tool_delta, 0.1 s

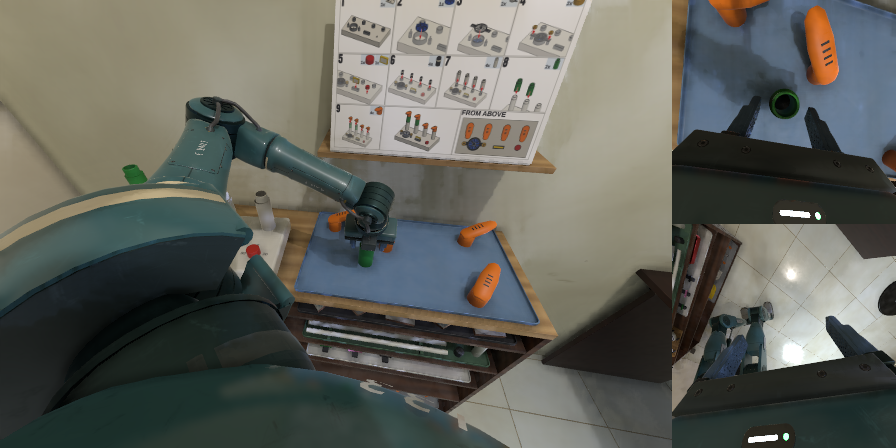R 427 274 -194, 0 100 0, 65 0 -76, 110. L 83 446 426, 6 92 38, 99 0 -16, 62. Base. Head 49 41. Camera 531, 0 66 75, 100 0 0

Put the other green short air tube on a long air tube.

R500500500 L500500517500500500501 E499500
